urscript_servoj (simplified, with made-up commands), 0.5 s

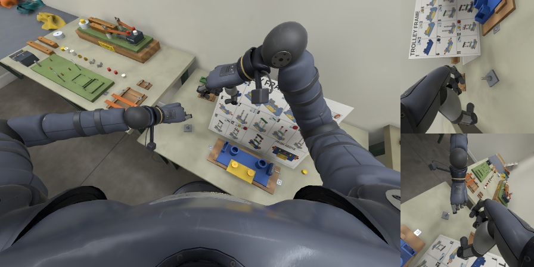R joints 49 27 -35 129 68 -98 -1, 409 -54 262, 10 -2 -99, 28 96 1, 30, tips 16 15 107, 16 78 108, 6 43 74, -10 40 66, -22 39 59. L joints 61 54 -91 126 26 -40 0, 461 100 90, 56 6 -82, -14 99 -2, 30, tips 16 -16 107, 16 -78 107, 6 -43 74, -10 -40 66, -22 -39 60. Torso joints 641. Base. Head 0 63. Camera 114 0 612, 45 0 -89, 0 -100 0
right: servoj([0.8579, 0.4718, -0.6078, 2.2479, 1.1920, -1.7173, -0.0259])
right: rq_move(174)
right: set_thumb([0.016, 0.015, 0.107])
right: set_index([0.016, 0.078, 0.108])
right: set_middle([0.006, 0.043, 0.074])
right: set_ring([-0.010, 0.040, 0.066])
right: set_little([-0.022, 0.039, 0.059])
left: servoj([1.0586, 0.9511, -1.5948, 2.2058, 0.4471, -0.6911, 0.0068])
left: rq_move(175)
left: set_thumb([0.016, -0.016, 0.107])
left: set_index([0.016, -0.078, 0.107])
left: set_middle([0.006, -0.043, 0.074])
left: set_ring([-0.010, -0.040, 0.066])
left: set_little([-0.022, -0.039, 0.060])
set_torso([0.641])
set_base([0.000, 0.000, 0.0000])
set_head([-0.0015, 1.1003])

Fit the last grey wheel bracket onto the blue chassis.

right: servoj([0.8571, 0.4719, -0.6078, 2.2462, 1.1928, -1.7166, -0.0285])
right: set_little([-0.021, 0.038, 0.059])
left: servoj([0.7307, 0.8557, -1.5602, 2.1440, -0.1266, -0.6342, 0.0647])
left: set_thumb([0.016, -0.015, 0.107])
left: set_index([0.015, -0.078, 0.107])
left: set_middle([0.006, -0.043, 0.073])
left: set_little([-0.021, -0.039, 0.060])
